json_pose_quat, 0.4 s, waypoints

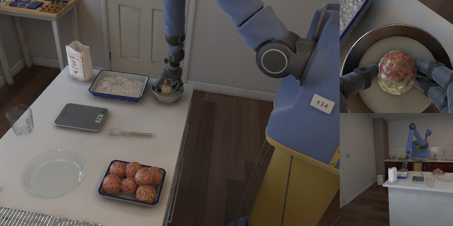R -83 -779 954, -18 -27 -95, -82 58 0, 56, tips 0 -40 176, 15 40 178, -15 39 178. Base. Camera 1088 -60 1890, -67 -40 -62, -55 83 6
{"arm": {"position": [-0.083, -0.779, 0.954], "rotation": [0.144, 0.454, -0.876, 0.077], "gripper": 0.056, "thumb": [0.000, -0.040, 0.176], "index": [0.015, 0.040, 0.178], "middle": [-0.015, 0.039, 0.178]}, "base": [0.000, 0.000, 0.000]}

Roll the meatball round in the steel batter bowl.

{"arm": {"position": [-0.078, -0.774, 0.957], "rotation": [-0.074, 0.458, -0.886, -0.033], "gripper": 0.041, "thumb": [0.000, -0.035, 0.175], "index": [0.015, 0.037, 0.177], "middle": [-0.015, 0.036, 0.177]}}
